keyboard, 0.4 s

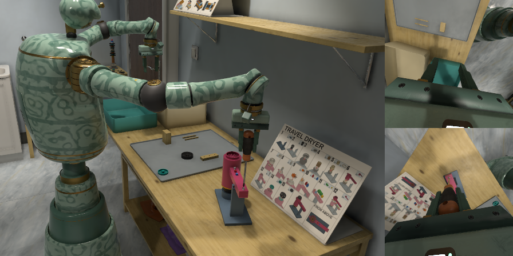R 190 473 1010, 0 100 0, -100 0 7, 33. L -198 402 1759, 0 100 -1, -89 0 -46, 50. Base. Camera 792, 1 38 93, 100 -3 0

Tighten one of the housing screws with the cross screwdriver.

R> d3 f1 w1 q49 x10
